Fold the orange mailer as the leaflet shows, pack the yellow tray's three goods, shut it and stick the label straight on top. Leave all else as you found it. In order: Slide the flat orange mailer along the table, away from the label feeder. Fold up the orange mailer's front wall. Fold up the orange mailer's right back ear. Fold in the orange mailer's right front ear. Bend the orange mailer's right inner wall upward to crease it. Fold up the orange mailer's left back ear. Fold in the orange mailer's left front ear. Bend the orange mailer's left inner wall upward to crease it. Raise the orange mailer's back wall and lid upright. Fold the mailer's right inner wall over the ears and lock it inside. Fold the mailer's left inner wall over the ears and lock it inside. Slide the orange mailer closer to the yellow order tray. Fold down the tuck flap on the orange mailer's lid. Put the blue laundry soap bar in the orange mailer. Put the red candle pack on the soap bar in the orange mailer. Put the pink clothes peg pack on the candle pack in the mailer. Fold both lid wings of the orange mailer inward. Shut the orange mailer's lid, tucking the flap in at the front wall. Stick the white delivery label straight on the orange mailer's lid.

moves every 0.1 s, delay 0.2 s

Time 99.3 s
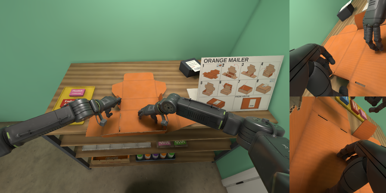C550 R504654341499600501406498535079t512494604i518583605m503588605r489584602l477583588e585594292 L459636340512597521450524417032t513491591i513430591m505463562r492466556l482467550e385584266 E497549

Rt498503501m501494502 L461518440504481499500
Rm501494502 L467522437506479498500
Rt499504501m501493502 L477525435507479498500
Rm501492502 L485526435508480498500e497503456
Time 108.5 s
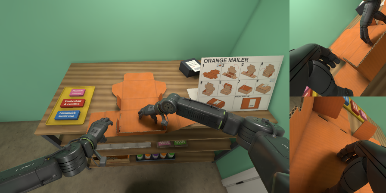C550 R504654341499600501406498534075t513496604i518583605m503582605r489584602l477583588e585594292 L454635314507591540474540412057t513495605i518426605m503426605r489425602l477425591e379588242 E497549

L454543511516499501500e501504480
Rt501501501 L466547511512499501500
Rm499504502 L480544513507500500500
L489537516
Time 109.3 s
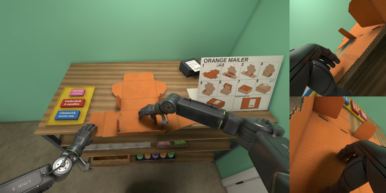C550 R504654341498600501406498534074t513497605i518583605m503583606r489584602l477583588e585594292 L434657324506581558474557422058t513496605i518426605m503426605r489425602l477424591e382594235 E497549

L504465514499502507500
Rt501499500m499504501 L508455508499503509500
Rm500504501 L514451504498504510500
Rt500499499 L519451502499505511500t499497500
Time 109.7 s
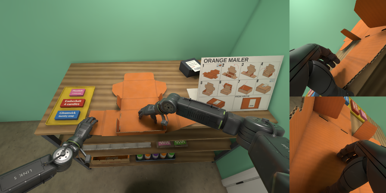C550 R504654341499600501406498534073t513497605i518583605m502583605r489584602l477583588e585594292 L435648329501582558469555423061t513499604i518426605m503426605r489425602l477424591e380591239 E497549

Rt500498499 L525453502499505512500t499496500
Rm501504501 L531456502499505512500e498490521
Rt500498499 L537460501499505512500t498496500
L541465501500506512500t498496500
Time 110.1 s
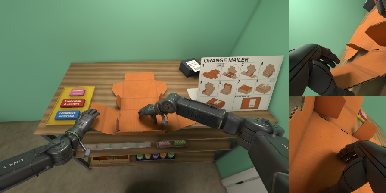C550 R504654341499600501406498535074t513496605i518583605m503583605r489584602l477583588e585594292 L442633330494582557459550424060t514498604i518426605m503426605r489425602l477424591e378585244 E497549

L543471501500506512500t498496500
L543477501501506511500
Rt499498500 L541483499501505510500
Rm501503501 L538489495501505509500
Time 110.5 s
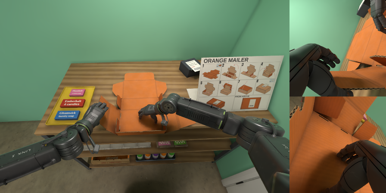C550 R504654341499600501406498535074t513496604i518583605m503584605r489584602l477583588e585594292 L454623330487580558448544427057t512495604i518426605m503426605r489425602l477424591e382589253 E497549

R502510498 L528497485
L519504475e508512500
Rt498497499 L509507476
L504505484t502500500
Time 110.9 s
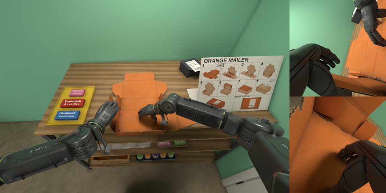C550 R504654341499600501406498535074t514496605i518583605m503583605r489584602l477583588e585594292 L464621326483578559442541429056t511494604i518426605m503426605r489425602l477424591e387595257 E497549

L501503494t501501500
Lt501502500
hold
Rt498498500
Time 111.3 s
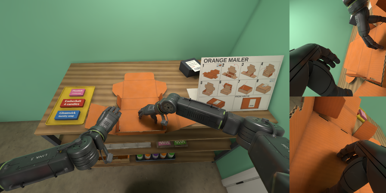C550 R504654341499600501406498535075t513496604i518583605m503583605r489584602l477583588e585594292 L465622322483579559442541430057t512495604i518426605m503426605r489425602l477424591e387595256 E497549

L500501503498502501500t500495500i500505500m500504500r500504500l500507501
L499502510494508501500i500510500m500510500r500509500
L498502516490514502500t500495500i500507500m500510500r500510500l500507500
Rt497498499 L497502521487518501500t500495500i500505500m500505500r500505500l500504500
L496502523486520501500t500495500i500503500m500503500r500503500
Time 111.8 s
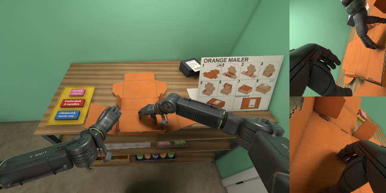C550 R504654341499600501406499535074t513496605i518583605m503583605r489584602l477583588e585594292 L465623324486581557437536432045t512491604i518433605m503434605r489433603l477432592e386592258 E497549

L496502523486520501500
L497502523485520501500t500498500
L497501523485520500500t501492499i500505499m500503499
L497501524485520500500t500499500i500501500m500501500
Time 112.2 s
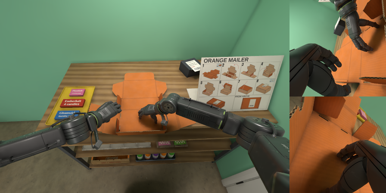C550 R504654341499600501406498535075t513496604i518583605m503583605r489584602l477583588e585594292 L464624331495589545422525443038t512486604i518436605m503436605r489435603l477434592e383582263 E497549

L497501524486519500500i500499500m500499500
Rt497499500 L497501524486519500500
L497501524486519501500i500499500m500499500
L498502524485520501500
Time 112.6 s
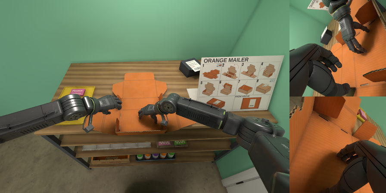C550 R504654341499600501406498535075t513496604i518583605m503583605r489584602l477583588e585594292 L463625338503595530411516458036t513485604i518437605m503436605r489436603l477434592e384573272 E497549

L499502523485520501500e522493531
Rm501503502 L500503522485520500500
L501503522486520500500
L501507523488518500500
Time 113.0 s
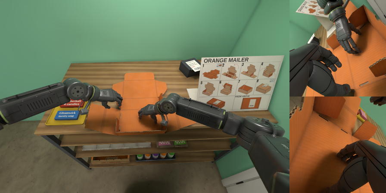C550 R504654341499600501406498535075t513496605i518583605m503583605r489584602l477583588e585594292 L462626345506599513403509476036t513485604i518436605m503436605r489436603l477434592e390570282 E497549

L500514529492513500500
Rt497499499 L499522533
L499528532
Rm501503501 L499530525500500500500
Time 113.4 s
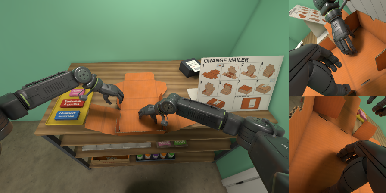C550 R504654341498600501406498535075t513496605i518583605m503583605r489584602l477583588e585594291 L462630354507600501401507492036t513485604i518436605m503436605r489436603l477434592e401573291 E497549

Rt496499500 L499531515
L499526508
L500517503
L500508501
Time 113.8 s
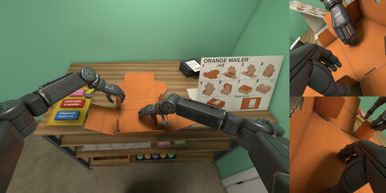C550 R504654341498600501406498535075t513496605i518583605m503584605r489584602l477583588e585594291 L462639360508600500401508492036t513485604i518436605m503436605r489436603l477434592e410578294 E497549

hold
hold
hold
Rt497498499 Lt500496500i500504500m500504500r500505500l500504500
Rm501502501 Lt500495500i500505500m500505500r500506500l500505500
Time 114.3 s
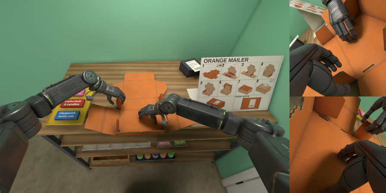C550 R504654341498600501406498535075t512496605i518583605m503584605r489584602l477583588e585594291 L462641360507600501401507492036t513485604i518436605m503436605r489436603l477434592e411579295 E497549

Lm500505500r500506500
Lt500496500i500504500m500505500r500506500l500505500
Lt500496500i500504500m500505500r500506500l500505500
Li500504500m500505500r500506500l500505500
